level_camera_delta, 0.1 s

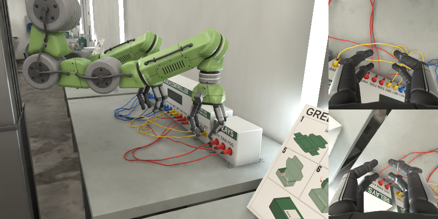R 127 308 798, 0 100 0, -89 0 45, 22, tips 18 -19 147, 18 19 146, -18 20 147, -18 -19 147. L -50 322 1106, 2 100 0, -76 1 65, 45, tips 18 30 147, 18 -30 146, -18 -31 147, -18 30 147. Base. Camera 454, 0 29 96, 100 0 0

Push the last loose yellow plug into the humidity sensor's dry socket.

R500500500500500500499t500500500i500500500m500500500r500500500 L472493513500488502499t500500501i500500501m500500500r500500500
